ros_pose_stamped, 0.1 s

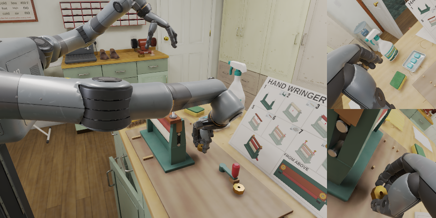R 653 -68 56, 0 0 -100, -15 99 0, 23, tips 17 26 123, 25 66 125, 6 65 125, -13 41 58. L 569 252 367, 0 0 -100, -100 0 0, 96, tips 17 13 122, 29 -106 123, 6 -107 125, -18 -107 121. Base. Camera 409 -676 503, 16 89 -42, 98 -18 -2
right_pose: {position: {x: 0.6527, y: -0.0684, z: 0.0563}, orientation: {x: -0.074, y: 0.997, z: 0.000, w: 0.002}}
right_gripper: {position: 0.0229}
right_thumb: {thumb_x: 0.0168, thumb_y: 0.0263, thumb_z: 0.1233}
right_index: {index_x: 0.0252, index_y: 0.0659, index_z: 0.1247}
right_middle: {middle_x: 0.0056, middle_y: 0.0654, middle_z: 0.1250}
right_ring: {ring_x: -0.0133, ring_y: 0.0406, ring_z: 0.0581}
left_pose: {position: {x: 0.5695, y: 0.2523, z: 0.3665}, orientation: {x: 0.707, y: -0.707, z: 0.000, w: 0.000}}
left_gripper: {position: 0.0960}
left_thumb: {thumb_x: 0.0169, thumb_y: 0.0127, thumb_z: 0.1219}
left_index: {index_x: 0.0291, index_y: -0.1060, index_z: 0.1235}
left_middle: {middle_x: 0.0056, middle_y: -0.1069, middle_z: 0.1246}
left_ring: {ring_x: -0.0180, ring_y: -0.1070, ring_z: 0.1210}
base: {forward: 0.0000, left: 0.0000, turn_left: 0.000}

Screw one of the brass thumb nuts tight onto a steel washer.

right_pose: {position: {x: 0.6394, y: -0.0510, z: 0.0981}, orientation: {x: -0.061, y: 0.998, z: 0.000, w: 0.002}}
right_gripper: {position: 0.0077}
right_thumb: {thumb_x: 0.0188, thumb_y: 0.0483, thumb_z: 0.1163}
right_index: {index_x: 0.0242, index_y: 0.0540, index_z: 0.1207}
right_middle: {middle_x: 0.0056, middle_y: 0.0534, middle_z: 0.1200}
right_ring: {ring_x: -0.0133, ring_y: 0.0414, ring_z: 0.0573}
left_pose: {position: {x: 0.5687, y: 0.2523, z: 0.3671}, orientation: {x: 0.707, y: -0.707, z: 0.000, w: 0.000}}
base: {forward: -0.0001, left: 0.0000, turn_left: 0.000}
